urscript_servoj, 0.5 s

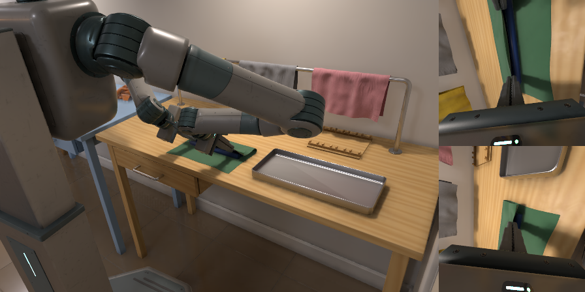R joints 49 51 -103 139 -5 -93 13, 468 -245 845, 70 -9 -71, -70 9 -71, 2. L joints 72 2 -121 119 -161 97 33, 492 -68 845, 70 -9 -71, -70 9 -71, 2. Torso joints 777. Base. Camera -428 -751 1419, 75 46 -48, 48 -87 -8
servoj([0.8614, 0.8883, -1.7913, 2.4272, -0.0815, -1.6295, 0.2322]) # right
rq_move(250) # right
servoj([1.2625, 0.0387, -2.1194, 2.0729, -2.8111, 1.6885, 0.5762]) # left
rq_move(250) # left
set_torso([0.777])
set_base([0.000, 0.000, 0.0000])

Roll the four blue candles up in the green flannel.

servoj([0.8623, 0.8888, -1.7903, 2.4262, -0.0789, -1.6269, 0.2323]) # right
rq_move(195) # right
servoj([1.2622, 0.0373, -2.1185, 2.0725, -2.8089, 1.6895, 0.5756]) # left
rq_move(195) # left
